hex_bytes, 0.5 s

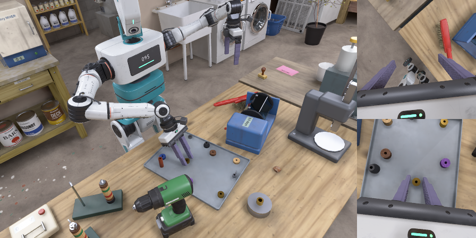R -33 809 694, 34 91 -25, -60 0 -80, 36. L 239 602 1230, 0 100 0, 21 0 -98, 128. Base. Camera 832, -6 64 77, 100 9 0

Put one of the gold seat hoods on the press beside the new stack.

85D8217067F3801818DA2800800800800800800000800800800
